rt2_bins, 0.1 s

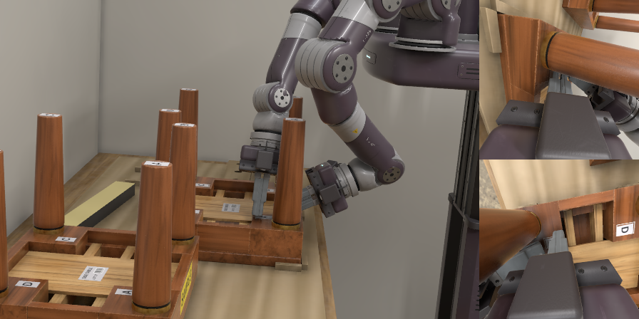R 361 283 943, 6 31 -95, 100 -1 6, 0. L 315 270 946, 89 14 -44, 45 0 89, 4. Base. Camera 342 1794 1391, 4 -97 -22, -100 -5 6

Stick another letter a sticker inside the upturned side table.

0 129 128 128 128 128 128 255 118 125 134 127 132 123 209 128 128 128
